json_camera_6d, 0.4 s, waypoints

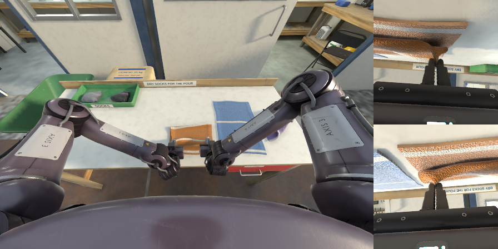R 117 89 684, -2 -36 93, -100 2 -1, 2. L -72 98 678, -2 -36 93, -100 2 -1, 4. Base. Head 0 54. Camera 1484, 0 -58 -81
{"right": {"position": [0.117, 0.089, 0.684], "rotation": [0.012, 0.931, 0.365, -1.000, 0.018, -0.012], "gripper": 0.002}, "left": {"position": [-0.072, 0.098, 0.678], "rotation": [0.011, 0.933, 0.360, -1.000, 0.018, -0.015], "gripper": 0.004}, "base": [0.000, 0.000, 0.000], "head": [-0.001, 0.949]}

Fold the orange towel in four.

{"right": {"position": [0.118, 0.095, 0.682], "rotation": [0.013, 0.935, 0.356, -1.000, 0.018, -0.012], "gripper": 0.000}, "left": {"position": [-0.072, 0.104, 0.676], "rotation": [0.008, 0.934, 0.356, -1.000, 0.016, -0.018], "gripper": 0.004}, "base": [0.000, 0.000, 0.000], "head": [-0.001, 0.949]}
